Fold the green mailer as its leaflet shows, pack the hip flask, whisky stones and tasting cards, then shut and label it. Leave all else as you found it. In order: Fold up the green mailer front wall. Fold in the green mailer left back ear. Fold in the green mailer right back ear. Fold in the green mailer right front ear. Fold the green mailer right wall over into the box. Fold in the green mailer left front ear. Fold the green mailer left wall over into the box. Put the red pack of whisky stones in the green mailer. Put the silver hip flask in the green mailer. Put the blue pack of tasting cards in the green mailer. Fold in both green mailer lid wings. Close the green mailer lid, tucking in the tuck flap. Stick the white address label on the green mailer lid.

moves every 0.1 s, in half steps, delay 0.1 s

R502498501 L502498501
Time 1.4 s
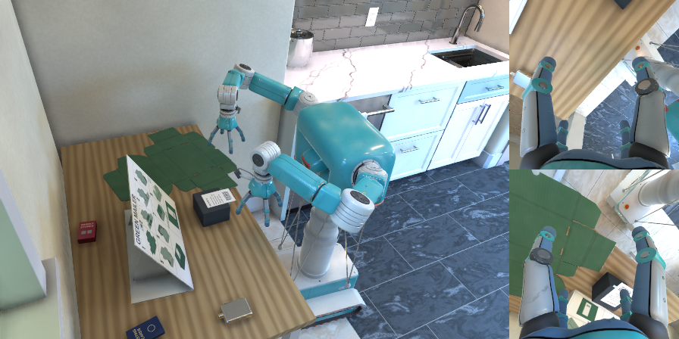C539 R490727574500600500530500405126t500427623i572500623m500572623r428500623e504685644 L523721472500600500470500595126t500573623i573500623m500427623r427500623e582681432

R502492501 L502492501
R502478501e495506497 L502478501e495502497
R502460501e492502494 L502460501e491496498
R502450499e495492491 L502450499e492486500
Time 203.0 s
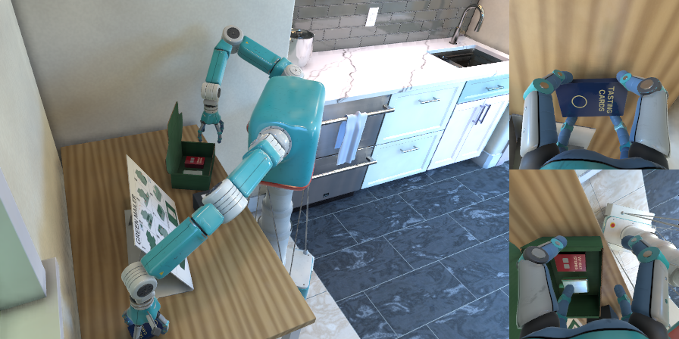C539 R472741606500600500568500427100t500443623i557500623m500557623r443500624e491653667 L446759389497600498480497402083t500549623i547500623m500453623r455500623e496680434

L578436538502506499500
L581446543502508499500
L583448549501508498500e587430512
L580448554503508497500
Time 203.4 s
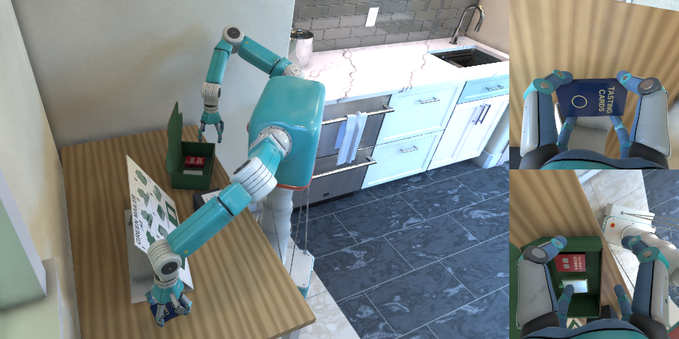C539 R472741606500600500568500427100t500443623i557500623m500557623r443500624e491654667 L464745398498600498474498403083t500549623i547500623m500453623r455500623e518657434

L571450565503510497500
L559452574501510498500
L538456587501510498500
L515462594502510499500
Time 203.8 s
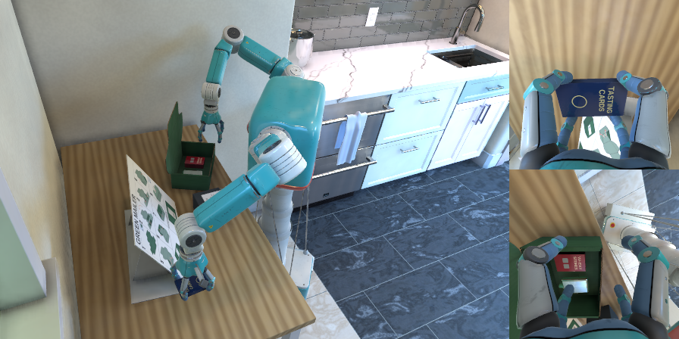C539 R472741606500600500568500427100t500443623i557500623m500557623r443500624e491654667 L476736412499600499468498405083t500549623i547500623m500453623r455500623e531647439

L493470598502510499500
L478476598502510499500
L468480597501510498500
L462482599502510499500
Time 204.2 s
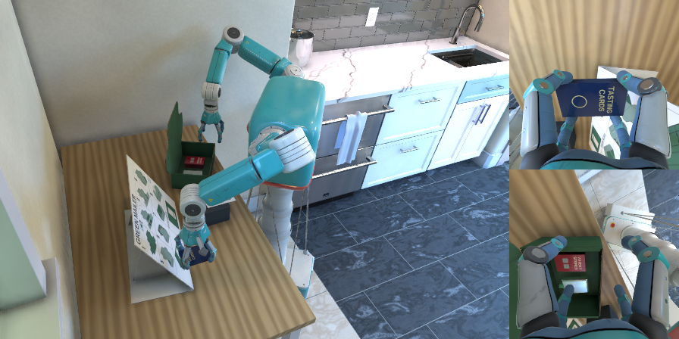C539 R472741606500600500568500427100t500443623i557500623m500557623r443500624e491654667 L474730433499600499461499408083t500549623i547500623m500453623r455500623e537642443

L461482597500508500500
L463482596500508500500
L464482598500508500500
L463482596502510499500
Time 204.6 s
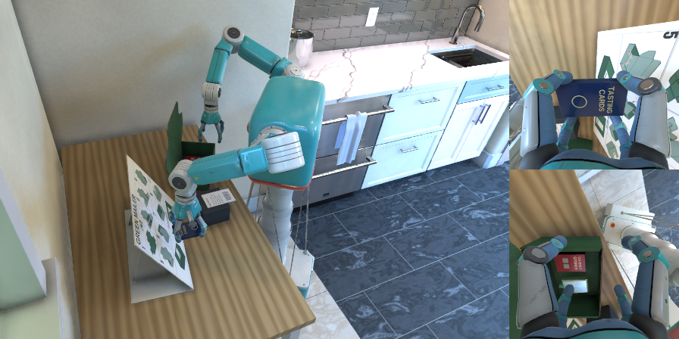C539 R472741606500600500568500427100t500443623i557500623m500557623r443500624e491653667 L464726457500600499454499411083t500549623i547500623m500453623r455500623e529644441

L463482596502510499500
L464484598500508500500
L470488598500508500500m501517498
L477494598501510502500
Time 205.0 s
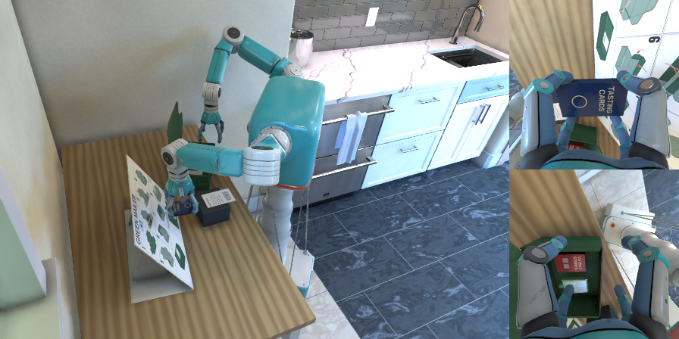C539 R472741606500600500568500427100t500443623i557500623m500557623r443500624e491653668 L458724475500600499449500414083t500549623i547500623m500453623r455500623e518651437

L486500602501510502500m501517498
L495506606500508500500m501517498
L505514605500508500500m501517498
L515520602500510500500m501517498
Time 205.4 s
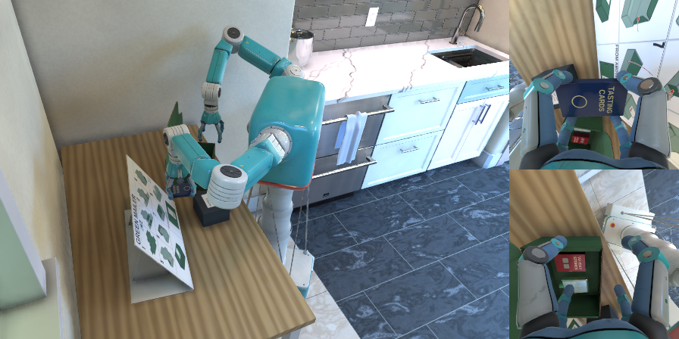C539 R472741606500600500568500427100t500443623i557500623m500557623r443500624e491653668 L455725498500600500444500417083t500549623i547500623m500453623r455500623e497668436

L521524600500508500500m501517498
L523524600502508501500m501517498
L523524600502508501500m502517498
L521524600500508500500m502517498
